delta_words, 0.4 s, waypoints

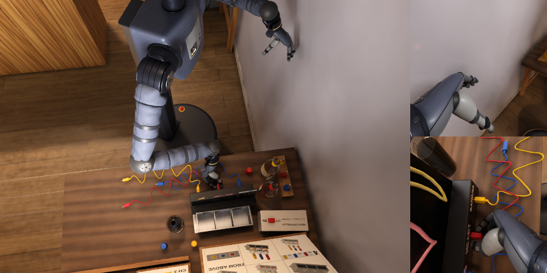R 85 1307 237, 59 54 -60, -71 71 -5, 12, tips 15 27 124, 15 66 125, 7 43 74, -10 40 66, -22 39 59. L 350 1053 793, -11 98 -17, -98 -7 19, 96, tips 15 12 123, 21 -106 124, 4 -106 125, -13 -107 122, -28 -104 102. Base. Camera 1350, 2 94 35, 100 -2 0

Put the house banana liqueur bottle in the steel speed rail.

R left 24 up 51 away 40 tipnear 5 ccw 11 tipleft 4 open 27t500480500i500521500m500500500r500500500l500500500 L right 0 B500500500
